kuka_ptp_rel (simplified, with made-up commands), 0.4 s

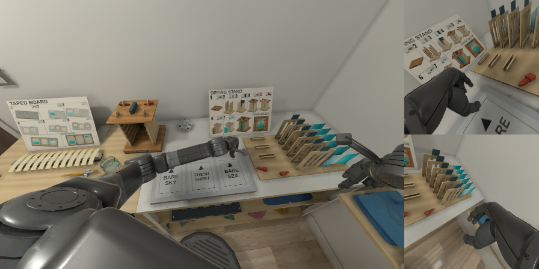R joints 110 66 -112 128 -123 86 -82, 417 -311 265, 0 0 -100, 83 -56 0, 34, tips 14 22 125, 23 71 125, 6 71 126, -10 40 66, -21 39 60. L joints 39 24 -58 92 12 -56 62, 544 39 78, 18 -25 -95, -98 4 -19, 25, tips 15 -19 124, 15 -75 125, 6 -43 74, -10 -40 66, -21 -39 60. Torso joints 397. Base. Head 23 46. Camera 66 30 670, 64 27 -72, 39 -92 0

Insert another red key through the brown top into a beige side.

R: PTP_REL {A1 0.00, A2 -0.03, A3 0.01, A4 0.06, A5 -0.01, A6 0.05, A7 0.07}
R: GRIP(34.2)
L: PTP_REL {A1 3.77, A2 -16.80, A3 -2.82, A4 -13.10, A5 -4.51, A6 -9.12, A7 4.00}
